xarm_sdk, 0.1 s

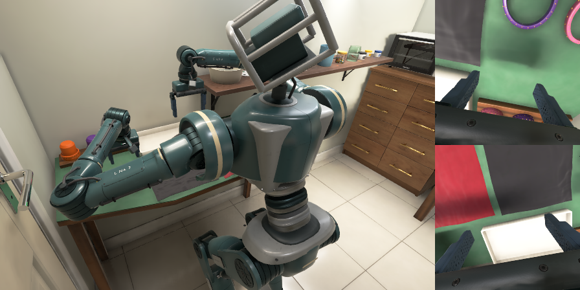R 392 104 965, 0 0 -100, 0 100 0, 110. L 415 375 814, 30 1 -95, -2 100 0, 84. Base. Camera -411 441 1374, 72 -42 -55, -49 -87 2
right.set_servo_cartesian([391.8, 104.4, 964.9, 180.0, -0.1, 180.0])
right.set_gripper_position(850)
left.set_servo_cartesian([415.3, 374.7, 814.2, 180.0, 17.6, -178.6])
left.set_gripper_position(649)
base.move(0.0, 0.0, 0.0)

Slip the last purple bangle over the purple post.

right.set_servo_cartesian([391.7, 104.3, 965.0, 180.0, 0.0, 180.0])
left.set_servo_cartesian([386.8, 375.6, 809.6, 180.0, 17.5, -178.6])
base.move(0.0, 0.1, 0.0)
